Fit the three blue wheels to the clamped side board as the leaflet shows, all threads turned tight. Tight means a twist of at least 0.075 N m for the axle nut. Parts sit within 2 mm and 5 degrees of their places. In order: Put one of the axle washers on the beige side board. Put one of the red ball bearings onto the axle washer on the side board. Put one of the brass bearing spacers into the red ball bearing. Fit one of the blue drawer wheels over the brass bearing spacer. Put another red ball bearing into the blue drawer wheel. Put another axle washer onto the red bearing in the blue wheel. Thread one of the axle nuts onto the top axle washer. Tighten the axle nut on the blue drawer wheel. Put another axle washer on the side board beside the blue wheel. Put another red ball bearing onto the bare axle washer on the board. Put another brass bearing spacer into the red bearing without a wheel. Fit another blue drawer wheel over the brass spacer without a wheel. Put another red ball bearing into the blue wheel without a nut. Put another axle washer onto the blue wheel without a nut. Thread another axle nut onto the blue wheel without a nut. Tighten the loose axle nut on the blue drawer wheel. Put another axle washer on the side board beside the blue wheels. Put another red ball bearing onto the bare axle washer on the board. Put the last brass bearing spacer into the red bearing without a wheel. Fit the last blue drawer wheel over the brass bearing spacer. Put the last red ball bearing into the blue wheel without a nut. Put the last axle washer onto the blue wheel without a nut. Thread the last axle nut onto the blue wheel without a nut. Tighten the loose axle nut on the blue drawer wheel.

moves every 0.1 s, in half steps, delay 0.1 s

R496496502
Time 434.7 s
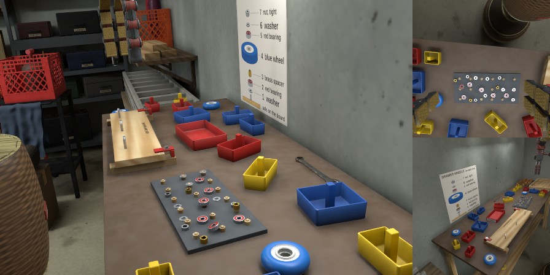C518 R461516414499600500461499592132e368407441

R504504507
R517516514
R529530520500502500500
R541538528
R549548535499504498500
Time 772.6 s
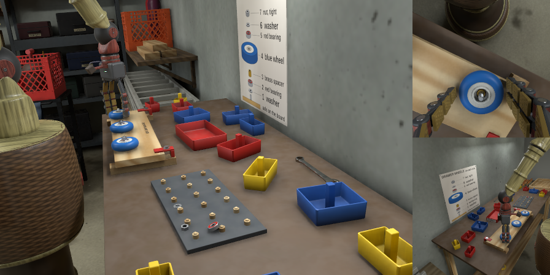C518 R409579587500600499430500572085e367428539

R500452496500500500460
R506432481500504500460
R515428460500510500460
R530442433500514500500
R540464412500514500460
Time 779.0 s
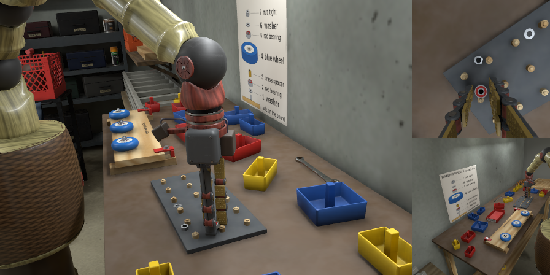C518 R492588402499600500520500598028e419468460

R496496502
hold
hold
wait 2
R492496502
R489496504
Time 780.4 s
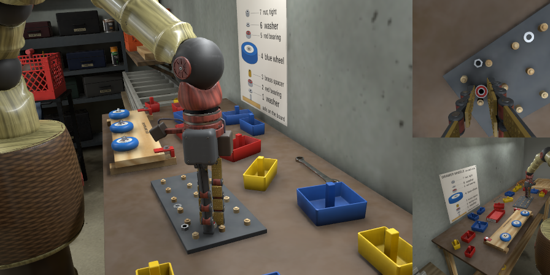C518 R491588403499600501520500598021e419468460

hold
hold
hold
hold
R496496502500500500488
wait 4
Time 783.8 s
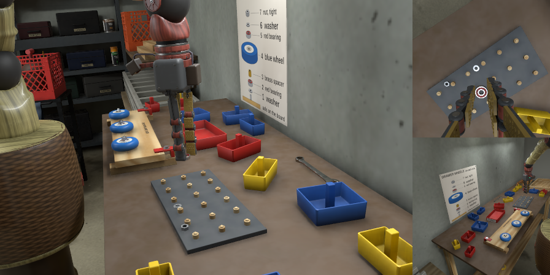C518 R478562432500600500522500598020e402440481

R452498599
R452496599
R454496599503502501500
R454496599
R451498598
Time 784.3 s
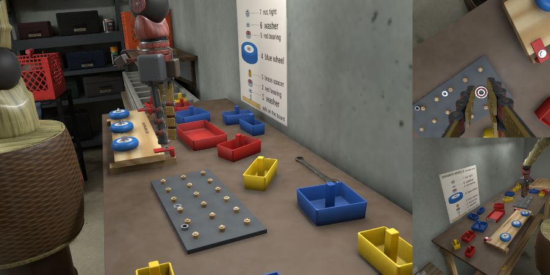C518 R467562458500600500522500598020e390431495

R453498597500502500500
R454496599
R454496599
R454496599503500501500
R454498599
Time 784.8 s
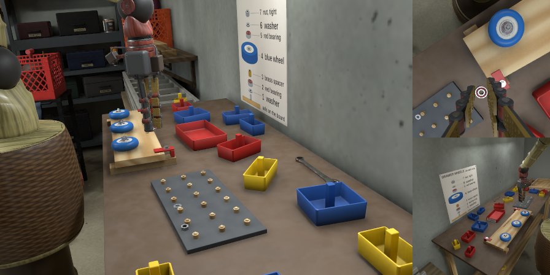C518 R455562484500600499523501597020e377426508

R454498599503502501500
R454496599
R454496599
R453496597
R455496596503502501500
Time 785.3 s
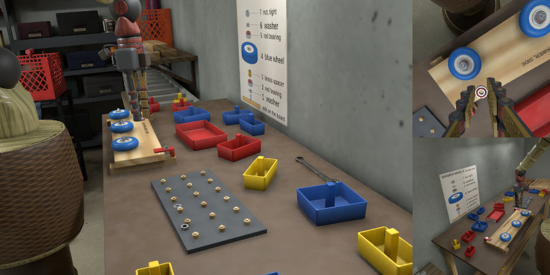C518 R443562511500600499524501597020e365423516

R456498598
R456498598
R456496598
R456496598
R456496598503502501500
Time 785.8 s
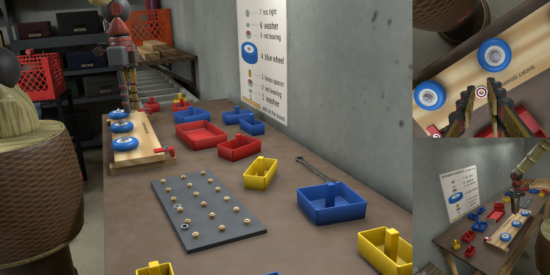C518 R431562537500600498525502597020e357422519

R456498598
R456498598
R456498598
R456496598
R456500598505502502500
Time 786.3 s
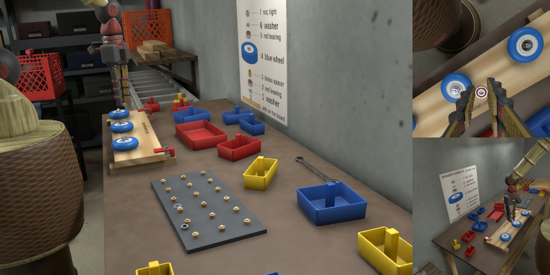C518 R419562563500600498526502596020e355422522

R456506595
R462516585
R470522567
R484526541503502501500
R493526516
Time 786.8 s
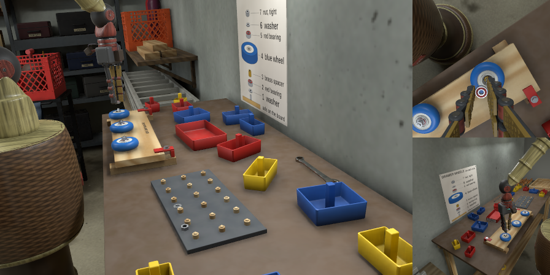C518 R409566586500600499527501596020e360423530

R497516504
hold
hold
hold
hold
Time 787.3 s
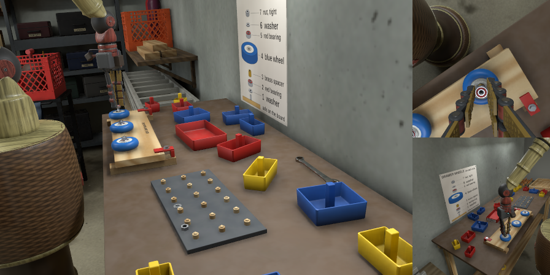C518 R408570588500600500528500596020e362425534

R501498497
R502498495
hold
R500496496
hold
hold
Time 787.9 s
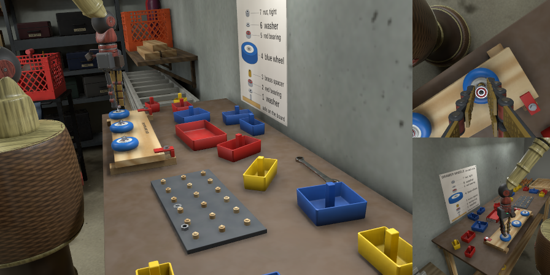C518 R409570588500600500528500596020e362425534

R499500498
hold
R501500497
R501500497
R498504496
R498504496
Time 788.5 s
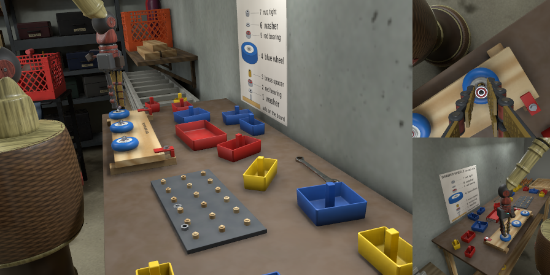C518 R409571588500600500528501596020e362425534

R499502498
hold
hold
R499498498
hold
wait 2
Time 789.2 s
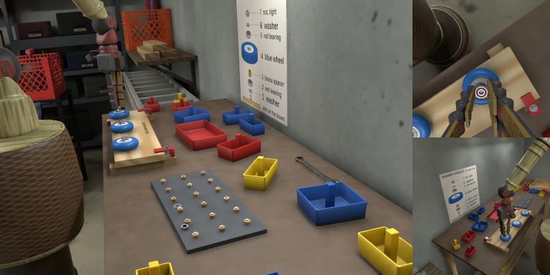C518 R409571588500600499528501596020e363425534

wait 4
R499496498500500500510
R499496498500500500506
hold
hold
R498496496
R498490496
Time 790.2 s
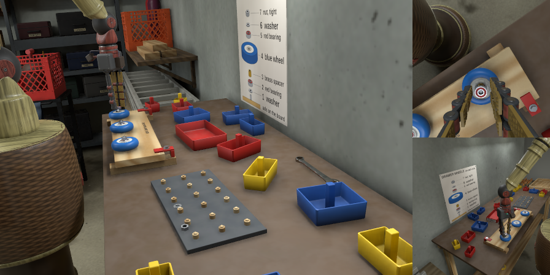C518 R409571588500600499528501596029e363425534

R500484496
R503486496
R503494496
hold
hold
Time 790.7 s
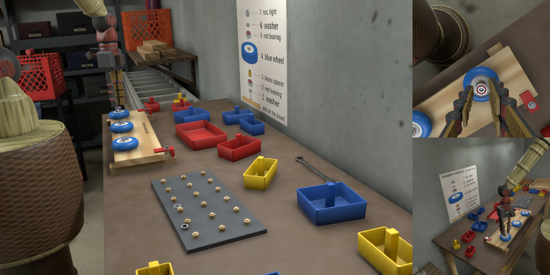C518 R409569588500600499528501596027e362424533

R501498497500500500486
hold
hold
R498496496
hold
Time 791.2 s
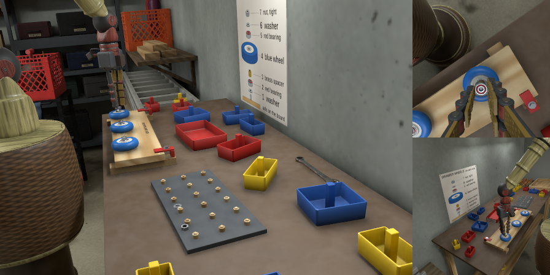C518 R410569588499600499528501596018e362425534

hold
hold
hold
R499508498
R499518498
R498524496
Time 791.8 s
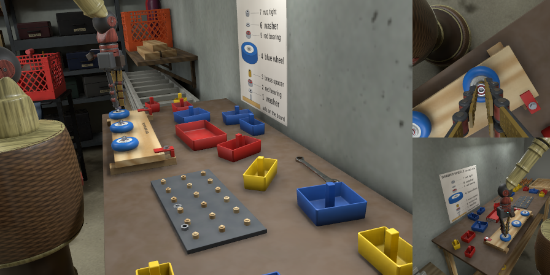C518 R410571588500600499528501596013e362425534

R498532496
R498542496
R498542496
R498534496
hold
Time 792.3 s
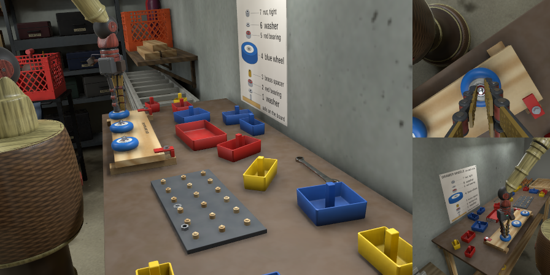C518 R410574588500600499528501596012e365426537

hold
R498504496
R498480492501498502494
R504452475500494504494
R513434449499488507487
R524444423500486512500
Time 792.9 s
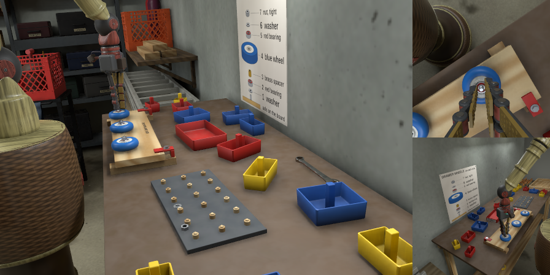C518 R410571586498600499526502597013e363425534

R531466407498486513500
R539482401496484514500
R538492399496484514500
R537496397496484514500
R535496394496484514500
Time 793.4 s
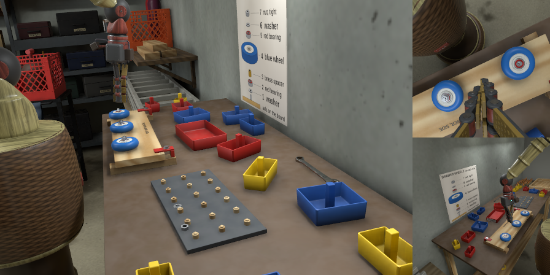C518 R418562564486599498512503599000e362422525

R537496393498484513500
R538498395498484513500
R539498396498484513500
R539498396498484513500
R538498395498484513500
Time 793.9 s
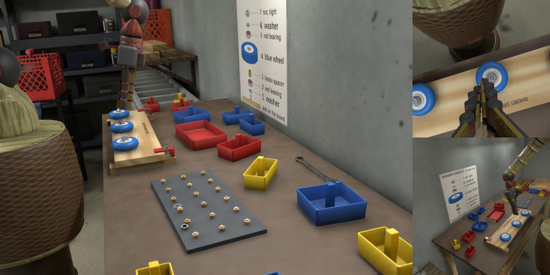C518 R428562537474596496498503600000e371424522

R536498396498484513500
R536498396499484514500
R537498397501486513500
R539498396501486513500
R538496395501484513500
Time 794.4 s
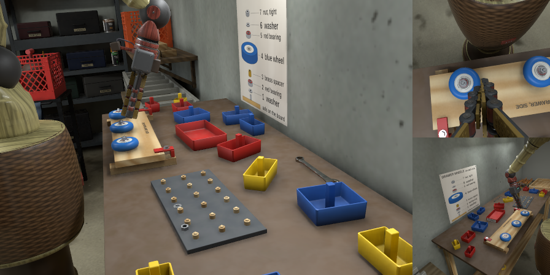C518 R438562510463593494484500599000e386427515

R536498396501484513500
R537498397501484513500
R537496397501484513500
R538496399502486515500
R536498400503486514500
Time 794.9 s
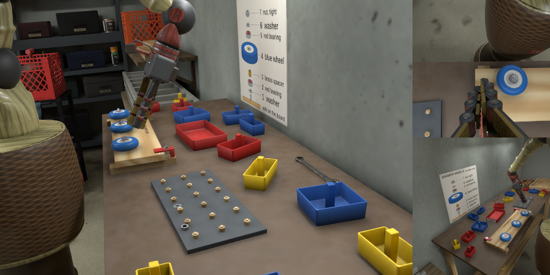C518 R448562482452587492471493596000e401435505

R535498398503486514500
R535498398503486514500
R536498400503486514500
R536504400503486514500
R536512400503486514500
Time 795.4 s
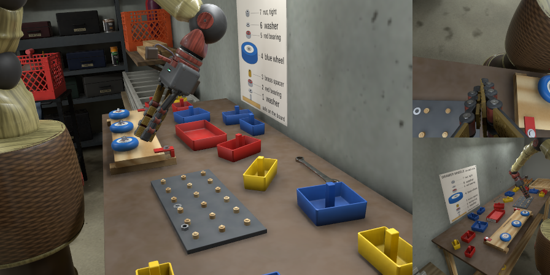C518 R458562455442581490462484591000e416447491

R533532406503486514500
R528548418503486514500
R517562445505488513500
R509564470504490511500
R500554488501492506500
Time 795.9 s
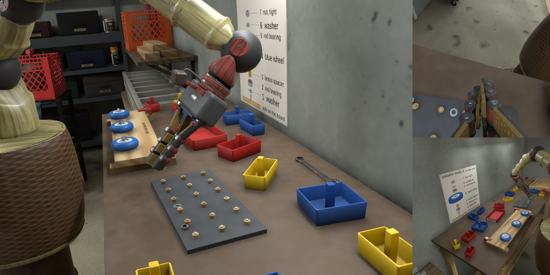C518 R466572433433573488455473585000e430466478

R499536498499496503500
R498516501
R498504501
hold
hold
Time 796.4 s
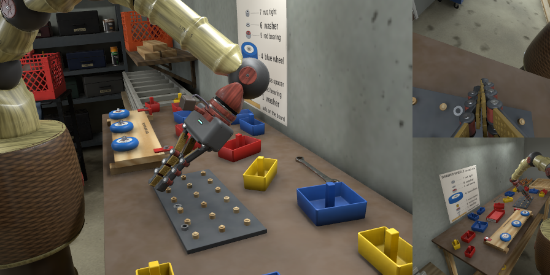C518 R467581431430570487454470583000e435474477

hold
hold
R495496503
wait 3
R504496495
R512498489
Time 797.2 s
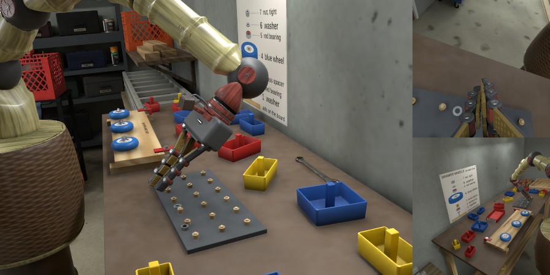C518 R467581432430571486454470583000e434473477

R517500481
R520502478
R522504474
R521508477
R513514486
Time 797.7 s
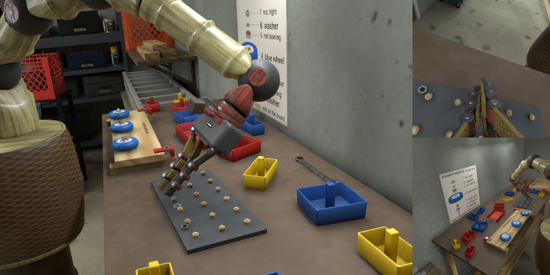C518 R472582426430571487454470583000e437480474

R502516495
R497512499
R496508502
R500502509
R505498518
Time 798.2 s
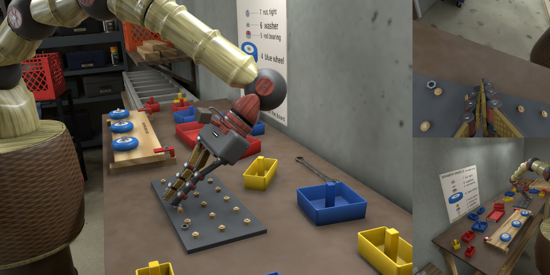C518 R474586424430570487454470583000e439485473

R508496523
R509498525
R510498526
R508498527
R506498527
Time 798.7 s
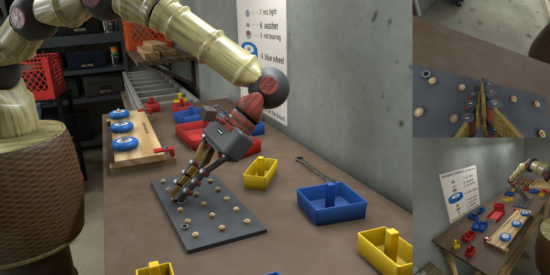C518 R477586430430571486454470583000e441485476

R506498527
R507498528
R507498528
R506498527
R506496527
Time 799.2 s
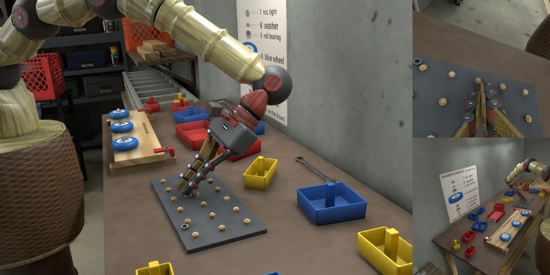C518 R479586437430570486454470583000e442485479

R509496525
R513498523
R513498523
R511496524
R508496527
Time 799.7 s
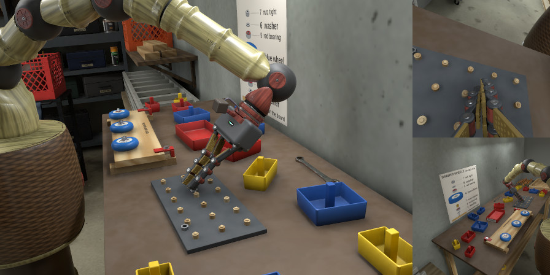C518 R483586443430570486454470583000e444486482

R507496528
R506496527
R506498524
R507498526
R507496528
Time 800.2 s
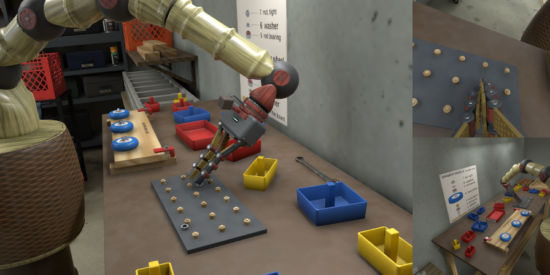C518 R486586449430570486454470583000e445486486

R507496528
R506498527
R509496525
R513496523
R513498523
